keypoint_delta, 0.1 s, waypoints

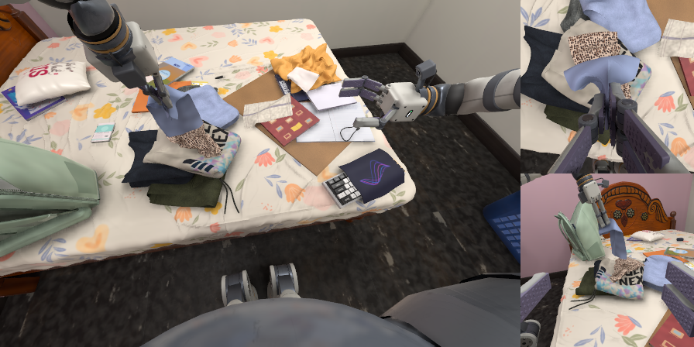R 206 288 337, -100 7 3, 4 11 99, 120. L -227 272 340, -5 94 33, 95 -6 32, 3. Camera 592, 0 89 46, 100 0 0

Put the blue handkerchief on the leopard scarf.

R500500500 L511499511505500504496500501
